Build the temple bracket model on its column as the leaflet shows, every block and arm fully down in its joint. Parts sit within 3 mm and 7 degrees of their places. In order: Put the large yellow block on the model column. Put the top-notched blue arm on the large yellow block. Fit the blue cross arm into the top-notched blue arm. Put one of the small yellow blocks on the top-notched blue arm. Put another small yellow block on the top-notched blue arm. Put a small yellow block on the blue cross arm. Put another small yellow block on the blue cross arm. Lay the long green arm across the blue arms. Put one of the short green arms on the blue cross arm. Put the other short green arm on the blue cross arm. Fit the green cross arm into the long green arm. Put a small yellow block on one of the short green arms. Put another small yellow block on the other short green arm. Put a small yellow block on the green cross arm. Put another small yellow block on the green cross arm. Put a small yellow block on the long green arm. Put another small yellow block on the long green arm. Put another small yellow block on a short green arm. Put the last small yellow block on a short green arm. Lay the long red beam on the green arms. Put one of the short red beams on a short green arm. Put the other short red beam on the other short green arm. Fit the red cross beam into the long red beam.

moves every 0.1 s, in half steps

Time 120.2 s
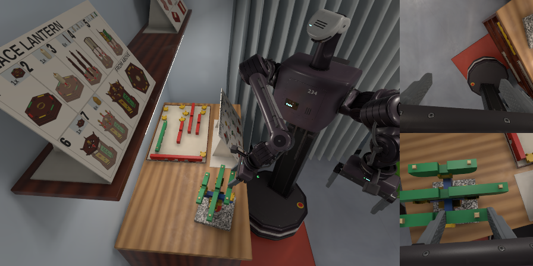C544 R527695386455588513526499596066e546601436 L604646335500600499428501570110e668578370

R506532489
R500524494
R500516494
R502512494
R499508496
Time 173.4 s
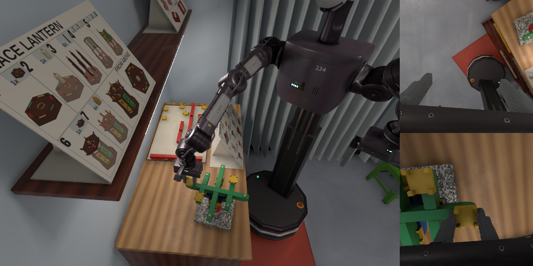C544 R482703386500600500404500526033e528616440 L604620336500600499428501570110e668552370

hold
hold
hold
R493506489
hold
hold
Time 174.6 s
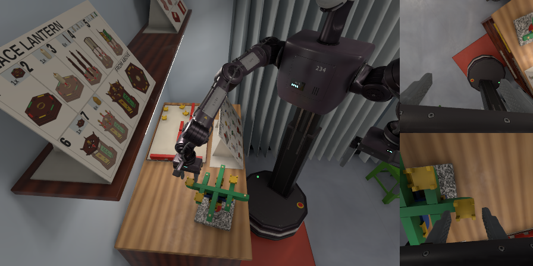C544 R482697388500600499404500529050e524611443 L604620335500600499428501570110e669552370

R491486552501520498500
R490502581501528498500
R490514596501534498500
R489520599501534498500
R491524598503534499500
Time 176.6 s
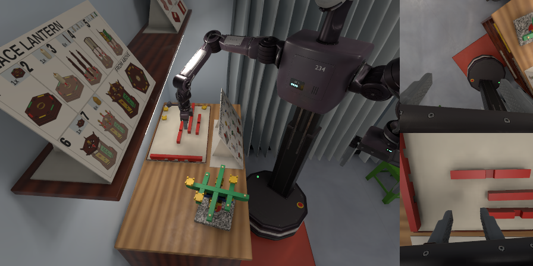C544 R470718498500600500504500600044e513611539 L604620336500600499428501570110e668552370

R489526597500534500500
R489524599500534500500
R491524598500534500500
R491526598500536500500
R489526597502536501500
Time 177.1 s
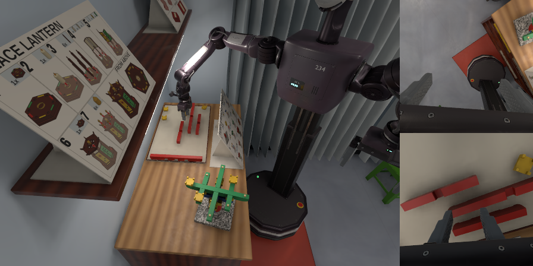C544 R467725527500600500537500593044e520610548 L604620336500600499428501570110e668552370

R489524597503534499500
R489524597500534500500
R490524596500534500500
R494522584502530501500
R495522568502524501500
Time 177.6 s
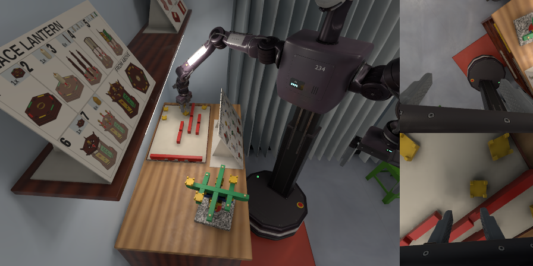C544 R465731553500600500564500577044e521610549 L604620336500600499428501570110e668552370

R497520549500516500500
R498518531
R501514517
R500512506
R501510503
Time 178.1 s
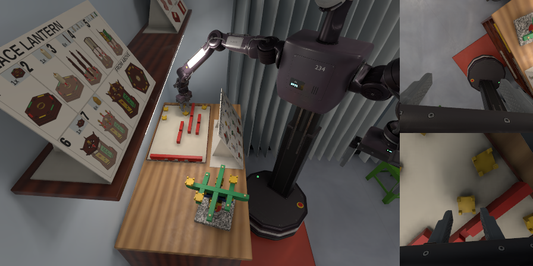C544 R464736561501600500567500574044e519613546 L604620336500600499428501570110e668552370

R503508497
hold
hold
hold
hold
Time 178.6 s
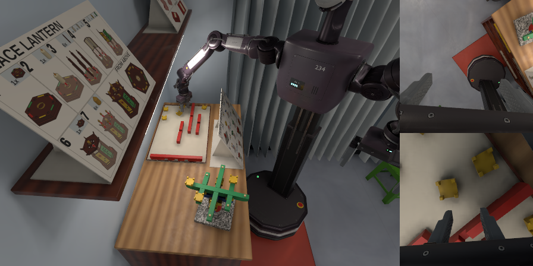C544 R464737561501600500567500574044e518613546 L604620336500600499428501570110e668552370

hold
hold
R497496497503500503500
R490492497508498509500
R482492496512496514500
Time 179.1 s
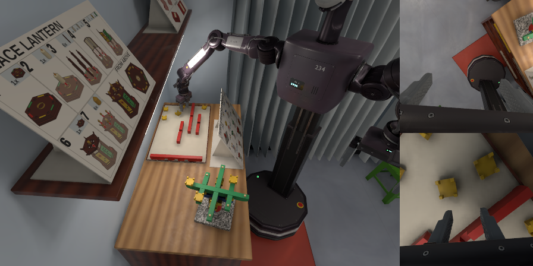C544 R462736561496600504566500575044e519612547 L604620336500600499428501570110e668552370

R473494498515494520500
R468496500519494525500
R466498500521494526500
R469498498518494523500
R473498498517496520500
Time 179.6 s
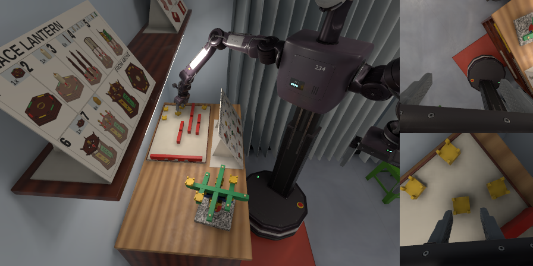C544 R453735562474594520562500579044e520611548 L604620336500600499428501570110e668552370

R482500498512498514500
R487502496510498509500
R490502497506498506500
R493502496503498503500
R496504499503500503500
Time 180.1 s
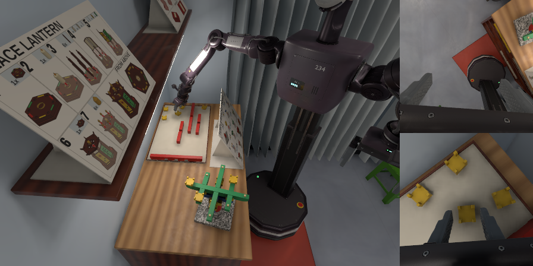C544 R449735562467591525560500580044e519612547 L604620336500600499428501570110e668552370

R499506497
R501504496500500500500
hold
R501500496
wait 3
R503498497
hold
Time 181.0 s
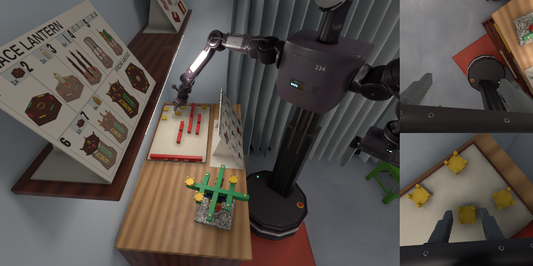C544 R449736562466591526560500580044e519613546 L604620336500600499428501570110e668552370

R503498497
hold
hold
R501510496
R499520496
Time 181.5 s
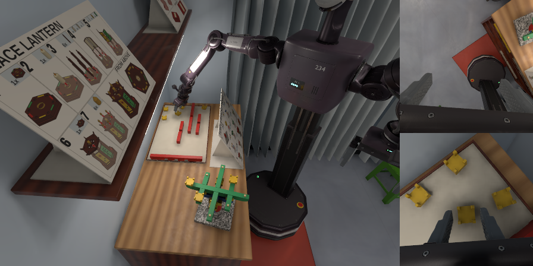C544 R449737562466591526560500580044e519613546 L604620336500600499428501570110e668552370

R499526496
R503530499
R503532497
R503530497500500500460
R503522497500500500460
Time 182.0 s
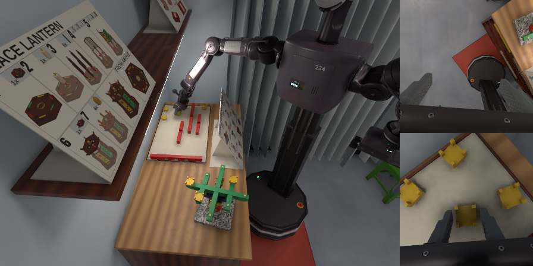C544 R449745562466591525560500580044e515618541 L604620336500600499428501570110e668552370

R501512496500500500460
hold
R501500496500500500464
hold
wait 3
R501482496
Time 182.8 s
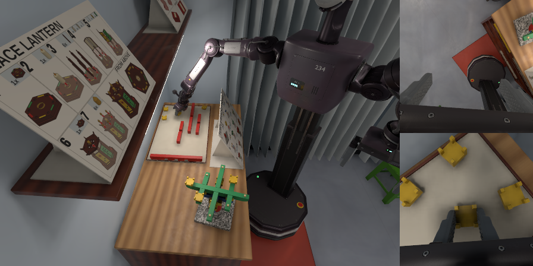C544 R449746562467591525560500580034e514619539 L604620336500600499428501570110e668552370

R501462496
R503440497
R504426489500496500500
R509438453500488500500
R514460412500478500500
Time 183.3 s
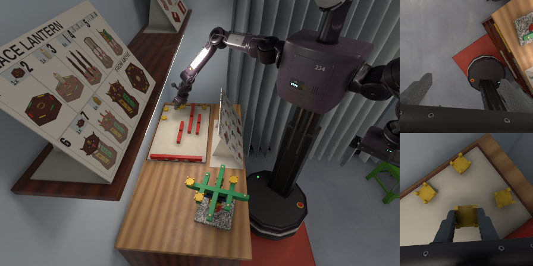C544 R450730558465591523556500583034e522610550 L604620336500600499428501570110e668552370

R514472393501474498500
R513476390501474498500
R514480391500474500500
R514480391500474500500
R514476393500474500500
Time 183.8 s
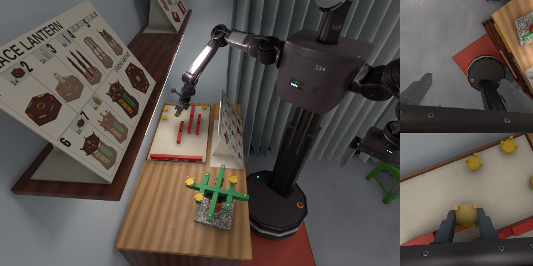C544 R454723529460591514533500594034e523608551 L604620335500600499428501570110e668552370

R516476394500474500500
R516478392501474498500
R514478391501474498500
R514478391500474500500
R514478391500474500500
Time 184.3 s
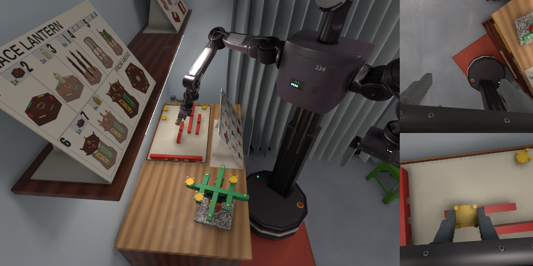C544 R458716500458591504508500600034e519610547 L604620336500600499428501570110e668552370

R518478392500474500500
R521478395500474500500
R526478395501474498500
R528476394501474498500
R530476396500474500500e485496476
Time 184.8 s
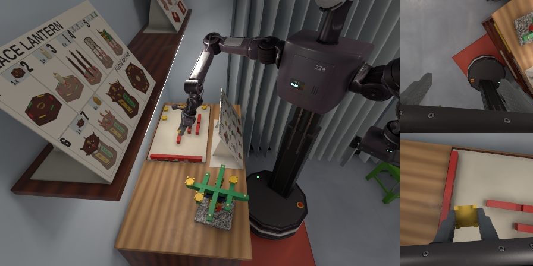C544 R464709471459591493482500598034e512614537 L604620336500600499428501570110e668552370

R533478397500474500500
R533478397500474500500
R535480398500474500500
R535478398501474498500
R535476398501474498500
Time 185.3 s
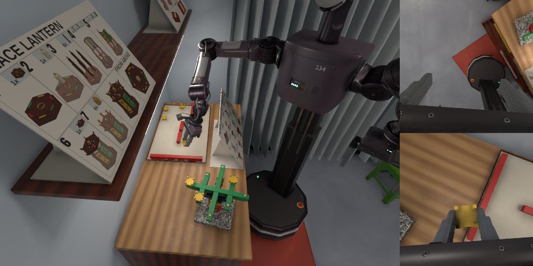C544 R474702443462591483458500591034e505615521 L604620336500600499428501570110e668552370

R535478398500474500500e488490460
R536478396500474500500
R537478399500474500500
R541480400500474500500
R547484402500474500500
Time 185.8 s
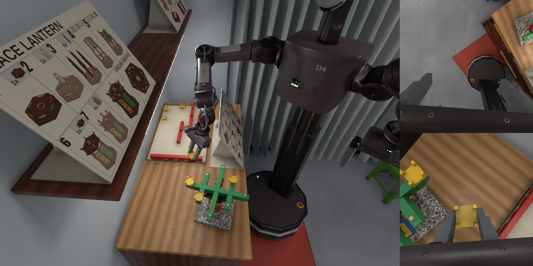C544 R485695415468591474436500577034e501615501 L604620336500600499428501570110e668552370

R552488404498474499500
R558490407498474499500
R563492411500474500500
R570496415500474500500e505490458
R578498422500474500500
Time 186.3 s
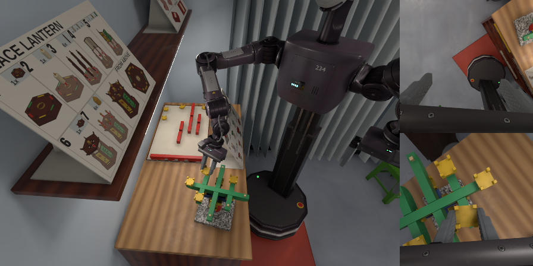C544 R502692391476591466419500559034e503615480 L604620336500600499428501570110e668552370

R586496431500474500500
R590496437500474500500
R592498444500474500500
R594500451500474500500
R585508458500476500500
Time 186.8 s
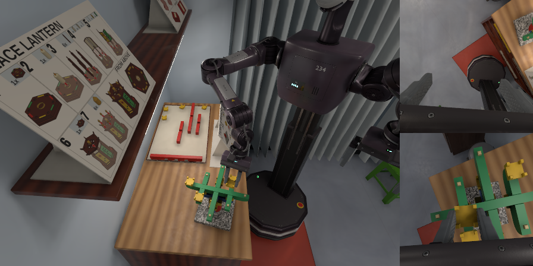C544 R525690376484591462408500539034e509615464 L604620336500600499428501570110e668552370

R572516465501480498500
R550524474499488497500
R528528484
R511528491500498500500
R502522494
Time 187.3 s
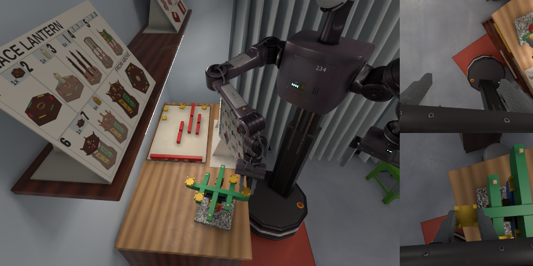C544 R540695369489591460404500527034e513619457 L604620336500600499428501570110e668552370

R501516496
R501512496
hold
R499506496
hold
hold
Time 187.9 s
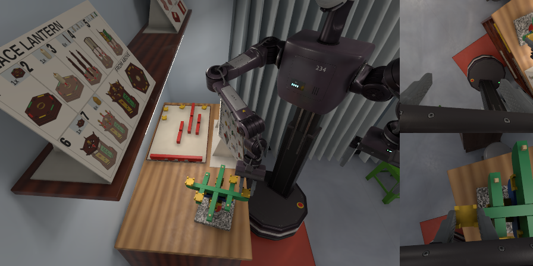C544 R540698370489591460404500526034e513620457 L604620336500600499428501570110e668552370

hold
hold
R500504494
R498506493
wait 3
R501510496
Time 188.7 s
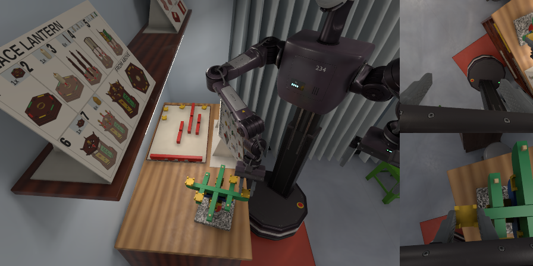C544 R540698369489591460404500526034e514620457 L604620336500600499428501570110e668552370

R501516496
R499516496
R499514496
R499512496
R499512496
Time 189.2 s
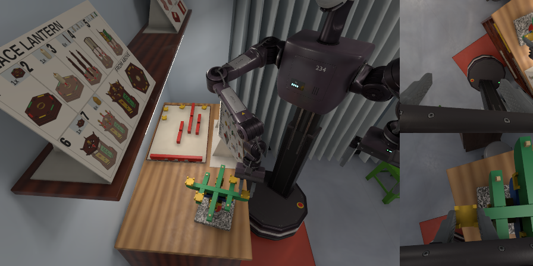C544 R540701370489591460404500526034e514621457 L604620336500600499428501570110e668552370

hold
hold
hold
R499504496502500501517
hold
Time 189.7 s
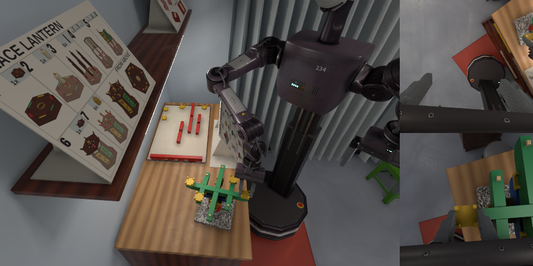C544 R540701370489591460404500526034e514622457 L604620336500600499428501570110e668552370

R499504496
hold
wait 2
R499504496
hold
hold
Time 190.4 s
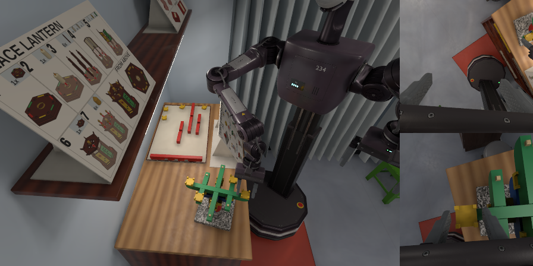C544 R540701370489591460404500526051e514621457 L604620336500600499428501570110e668552370

R499488496
R497472497
R487468500500504500500
R470470507500508500500
R439484520500512500500
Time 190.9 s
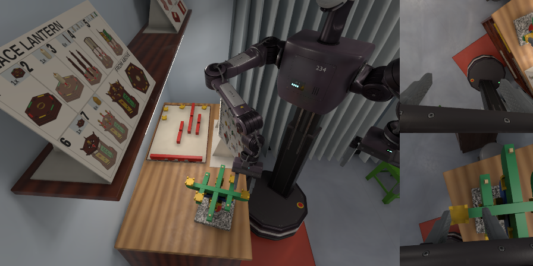C544 R535693372487591460405500530051e512618459 L604620336500600499428501570110e668552370

R413498528500518500497
R400506535503520499500e463486574
R400508537502520501500e468486574
R401508539500522500500e470490579
R405510547500522500500e473492582
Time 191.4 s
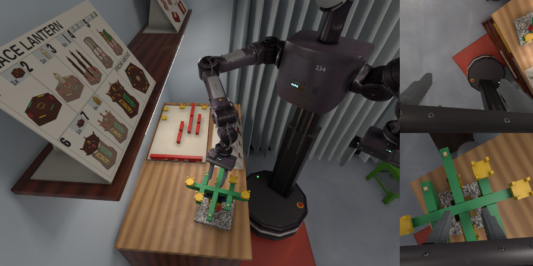C544 R507694383480591464413500549048e505616473 L603620336500600499428501570110e668552370

R409508554500520500500
R414508563500520500500
R422510571502522501500
R428512580502522501500
R437516585500520500500
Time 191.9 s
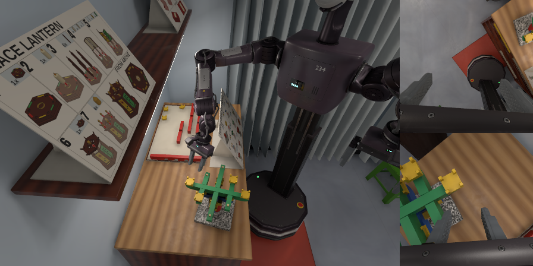C544 R485696404473591469424500565048e501616491 L604620336500600499428501570110e668552370

R444520587500520500500
R449522591502522501500
R453524592502522501500
R461524595500520500500
R466524598500520500500e523488602
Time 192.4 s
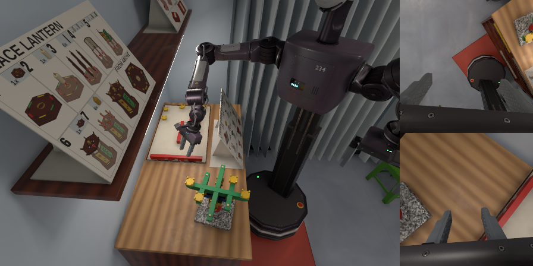C544 R473702431467591475439500579048e503616513 L604620336500600499428501570110e668552370

R470524599500522500500e527482597
R472524598500522500500
R474524599502520501500
R475524601502520501497
R475524601500522500500
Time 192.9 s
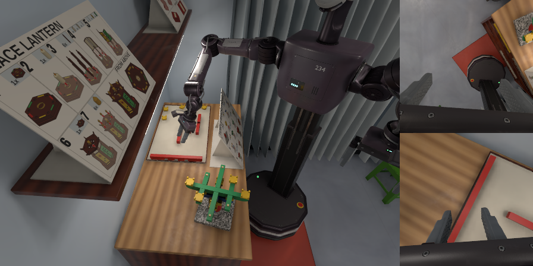C544 R465708460462591482457500590048e509613532 L604620336500600499428501570110e668552370

R475524601500520500500
R475524601500520500500
R477522602500522500500
R482522601502522501500
R484524602502520501500
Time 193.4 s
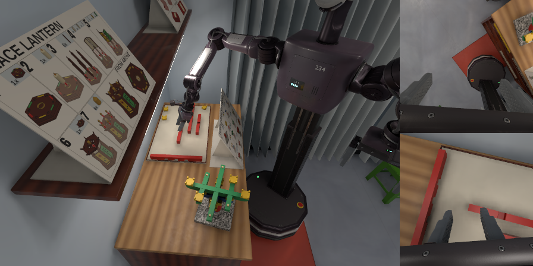C544 R459714490459591490476499597045e519610546 L604620336500600499428501570110e668552370

R487524603500520500500
R492524603500522500500
R494522603500522500500
R496522604500520500500
R496522604500520500500e531490529
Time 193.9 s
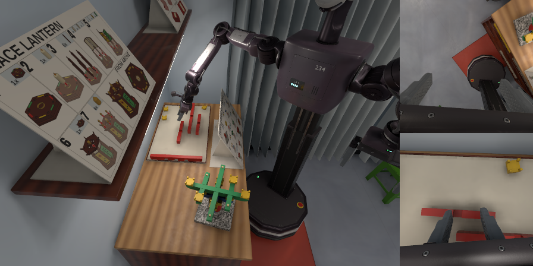C544 R457720520458591498496500600045e527606554 L604620336500600499428501570110e668552370

R498522602502522501500
R496522602502522501500
R498524604500520500500
R498522604500520500500
R498522602500522500500
